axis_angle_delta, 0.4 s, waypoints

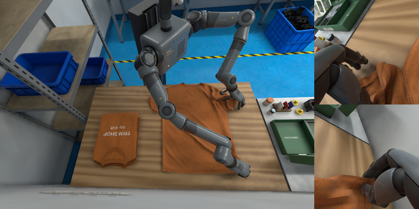R 813 -247 28, 22 6 -97, 93 27 23, 0, tips 18 48 119, 25 59 125, 6 56 124, -13 53 121. L 566 112 25, -3 1 -100, -99 -16 2, 96, tips 17 12 122, 29 -105 124, 6 -106 125, -18 -106 121. Base. Camera 565 -568 957, -38 30 -87, 73 68 -8

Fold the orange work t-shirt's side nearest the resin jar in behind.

right position: 0.0 0.0 0.0; thumb: 0.5 2.7 -1.6; index: -0.2 -2.4 -1.1; middle: 0.0 -1.0 -0.5; ring: 0.0 0.0 0.0
left position: -0.1 0.0 -0.7; rotation: -0.71 -0.10 -0.70 0.1; thumb: 0.0 0.0 0.0; index: 0.0 0.0 0.0; middle: 0.0 0.0 0.0; ring: 0.0 0.0 0.0
